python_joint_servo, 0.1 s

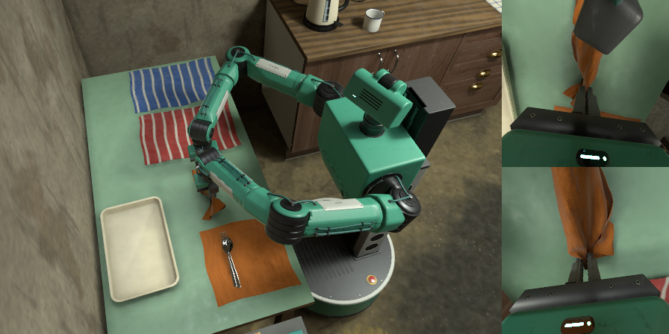R joints 91 52 -95 107 89 -84 -34, 563 -260 814, 0 2 -100, 100 -2 0, 9. L joints 112 4 -113 84 116 -70 -19, 575 -85 877, 0 -5 -100, -100 2 0, 3. Torso joints 493. Base. Camera 721 729 2139, -20 -56 -80, -95 31 2
right.servo_j([1.580, 0.913, -1.657, 1.872, 1.559, -1.471, -0.586])
right.gripper.move(0.009)
left.servo_j([1.947, 0.064, -1.978, 1.469, 2.021, -1.214, -0.334])
left.gripper.move(0.003)
torso.move(0.493)
base.move(0.000, 0.000, 0.000)

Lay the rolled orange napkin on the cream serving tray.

right.servo_j([1.577, 0.906, -1.658, 1.860, 1.559, -1.470, -0.593])
right.gripper.move(0.006)
left.servo_j([1.947, 0.064, -1.977, 1.468, 2.021, -1.215, -0.335])
left.gripper.move(0.000)
